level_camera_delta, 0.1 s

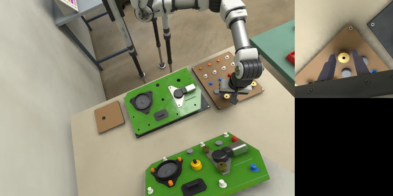R 264 680 277, -1 100 0, -99 -1 17, 39. Base. Camera 705, -18 90 40, 98 20 0

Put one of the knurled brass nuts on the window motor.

R500503500500500500461
